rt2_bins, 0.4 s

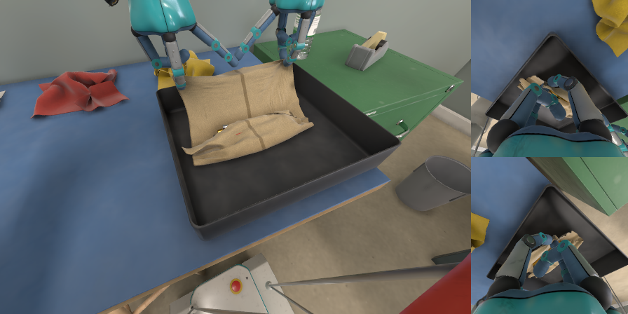R 440 -285 98, -1 0 -100, -99 15 1, 0, tips 0 -3 121, -17 0 79, 0 10 124, -98 0 107. L 444 -73 97, 0 0 -100, 100 -8 0, 0, tips 0 6 122, -17 0 79, 0 -8 122, -98 0 106. Base. Head -26 52. Camera 145 -33 253, 56 -27 -78, -44 -90 0

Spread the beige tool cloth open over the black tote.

0 107 128 142 128 128 128 255 128 128 128 128 128 128 128 128 128 128 128 128 106 128 142 128 128 128 255 128 128 128 128 128 128 128 128 128 128 128 128 128 128 128 128 128
